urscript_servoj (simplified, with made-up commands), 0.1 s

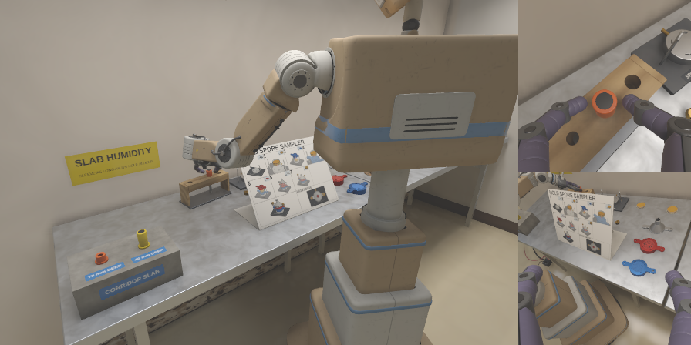R joints 18 122 -32 130 -6 42 -169, 303 -296 435, 27 76 -58, 80 -52 -30, 126, tips 0 -74 146, 0 74 147. L joints 18 30 34 61 -56 -36 103, 497 545 125, 71 -6 -70, -9 -100 0, 37, tips 0 27 146, 0 -26 147. Torso joints 596. Base. Camera -716 461 584, 92 -11 -37, -12 -99 -1
right: servoj([0.3216, 2.1266, -0.5609, 2.2610, -0.1026, 0.7337, -2.9471])
right: rq_move(0)
right: set_thumb([0.000, -0.074, 0.146])
right: set_index([0.000, 0.074, 0.147])
left: servoj([0.3059, 0.5167, 0.5959, 1.0643, -0.9722, -0.6280, 1.7989])
left: rq_move(181)
left: set_thumb([0.000, 0.027, 0.146])
left: set_index([0.000, -0.026, 0.147])
set_torso([0.596])
set_base([0.000, 0.000, 0.0000])

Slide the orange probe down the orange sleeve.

left: servoj([0.3049, 0.5150, 0.5917, 1.0556, -0.9591, -0.6207, 1.7872])
left: set_index([0.000, -0.027, 0.147])
set_base([0.000, 0.000, -0.0004])
